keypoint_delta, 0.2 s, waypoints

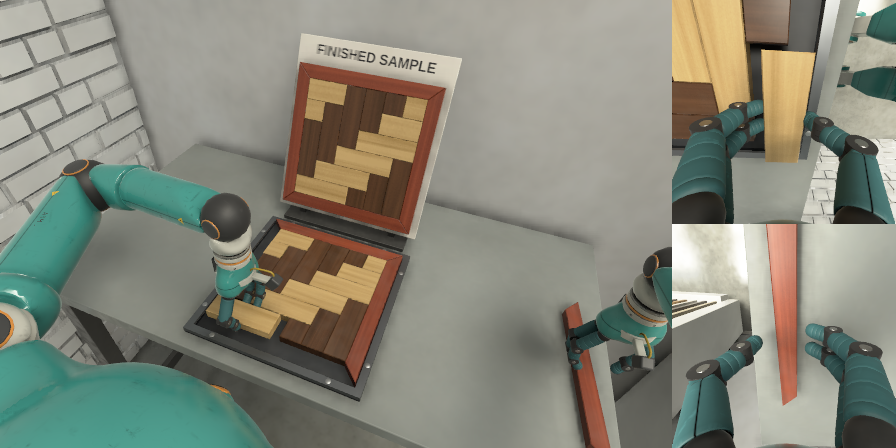R 478 625 356, 0 100 0, -96 0 27, 47, tips 0 -33 145, 12 32 147, -12 32 147. L -153 623 445, -1 100 -1, -37 -1 -93, 39, tips 0 29 145, 12 -28 146, -12 -28 147. Base. Camera 680, 2 66 75, 100 -3 0

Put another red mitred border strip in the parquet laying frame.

R499506504495500502506500499t500502500i500499500m500499500 L502511497504500517493500489t500485496i500511497m500512497 B500500500
